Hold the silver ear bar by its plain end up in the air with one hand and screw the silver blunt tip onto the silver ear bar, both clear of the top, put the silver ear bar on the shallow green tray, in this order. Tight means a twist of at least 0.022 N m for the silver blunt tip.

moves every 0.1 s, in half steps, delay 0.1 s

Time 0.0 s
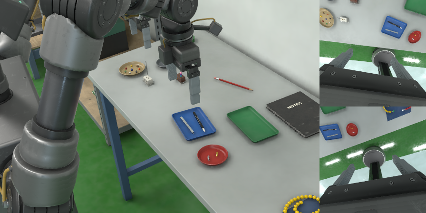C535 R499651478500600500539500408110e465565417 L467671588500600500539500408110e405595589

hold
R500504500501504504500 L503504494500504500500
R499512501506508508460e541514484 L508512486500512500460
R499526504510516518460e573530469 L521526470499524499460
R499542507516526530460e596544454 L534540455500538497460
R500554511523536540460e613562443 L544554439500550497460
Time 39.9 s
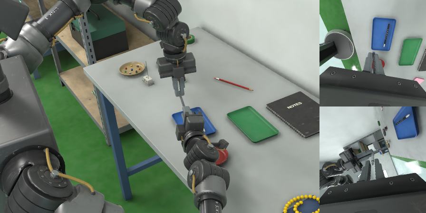C535 R498704532485499599481598498013e505708400 L494705555500600501599500514006e441616579

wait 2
R500500500506500466500
R500500500510500431500
R500498500515500400500e518474499
R499500499518500383500
R499500499519500373500e523466500
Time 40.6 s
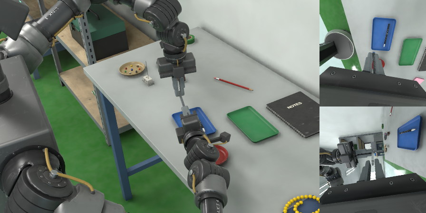C535 R498704532485500599520598503013e507705400 L494705555500600501599500514006e441616579

R500500500519502373500
R500498500519502373500
R500500500519500373500e518466504
R500500500519500370500
R500500500519500373500e518464507
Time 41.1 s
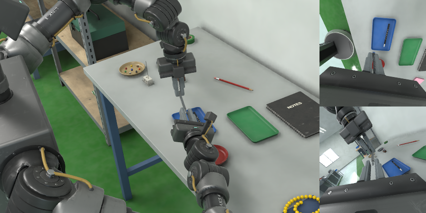C535 R498704532485499599596525514013e512698401 L494705555500600501599500514006e441616579

R500500500519502370500
R500498500519502370500e516466510
R497500500519500370500
R497500500519500373500e514466514
R500500500519500373500
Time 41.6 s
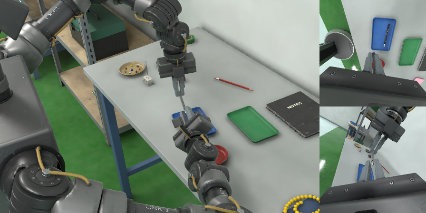C535 R498704532486500599564423509013e516689403 L494705555500600501599500514006e441616579

R500500500519500370500
R500500500519500370500e511466514
R500500500519500373500
R500498500521502371500e510466518
R500500500521502371500
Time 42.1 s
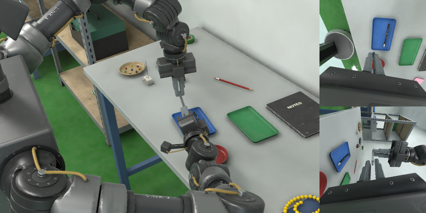C535 R498704532485500599460408494013e519681406 L494705555500600501599500514006e441616579

R499500501521500371500
R500500500519500370500e506468523
R499500499519500370500
R499498499519500370500e504466524
R500500500519500373500
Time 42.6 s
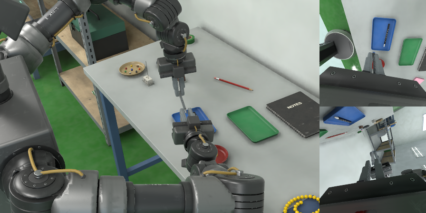C535 R498704532485499599401497485013e521673411 L495705555500600501599500514006e441616579

R500500500519500375500e501468527
R499500501517500387500
R500500500515502408496
R500500500508500443500
R500500500503500477497
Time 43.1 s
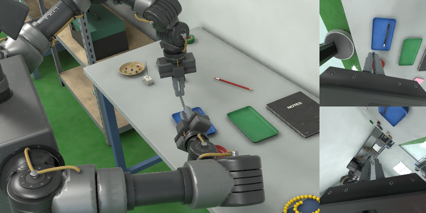C535 R498704532486499599444583492010e521667416 L494705555500600501599500514006e441616579

R500498500
R500500500501500501497
hold
hold
R500498500500500500505
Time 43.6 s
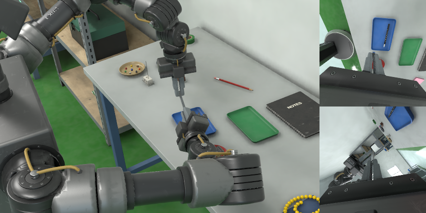C535 R498705532485499599453588494005e521667417 L494705555500600501599500514006e441616579

hold
hold
hold
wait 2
R500500500494500534500
R500500500489500568500e500512492
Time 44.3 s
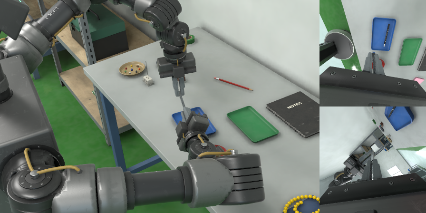C535 R498704532485499599452587493005e521666417 L494705555500600501599500515006e441616579

R500500500485500600500
R497500500483500616500
R499500499481500627500e497532477
R499500499481500630500
R500500500481500627500
